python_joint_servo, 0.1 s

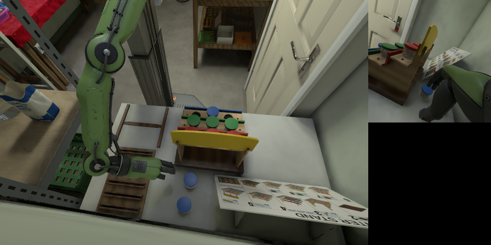R joints -42 62 29 71 67, 135 -655 119, 25 16 -95, 97 2 26, 56, tips 15 11 125, 23 82 125, 6 82 125, -10 40 66. Torso joints 833. Base. Camera 281 -819 741, -14 50 -85, 98 18 -6
arm.servo_j([-0.735, 1.088, 0.498, 1.237, 1.163])
arm.gripper.move(0.056)
arm.move_thumb(0.015, 0.011, 0.125)
arm.move_index(0.023, 0.082, 0.125)
arm.move_middle(0.006, 0.082, 0.125)
arm.move_ring(-0.010, 0.040, 0.066)
torso.move(0.833)
base.move(0.000, 0.000, 0.000)

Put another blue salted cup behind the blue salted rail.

arm.servo_j([-0.735, 1.087, 0.498, 1.236, 1.161])
arm.move_thumb(0.014, 0.011, 0.125)
torso.move(0.805)
